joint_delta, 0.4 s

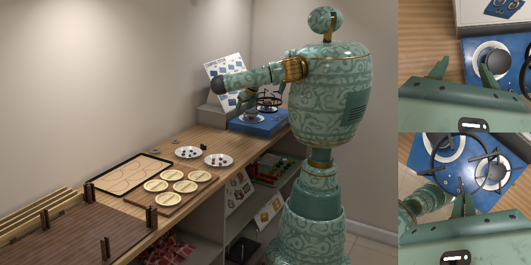R joints 62 37 -61 122 109 -118 49, 395 -101 1057, 11 23 -97, 91 -41 0, 5. L joints 74 50 -91 134 75 -103 120, 403 182 1009, 45 1 -89, 3 -100 1, 70. Torso joints 415. Base. Camera -1162 1623 1706, 75 -55 -37, -59 -81 0

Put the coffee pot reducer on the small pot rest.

R509320444376413505540495 L485711525488478621392500 B500500500
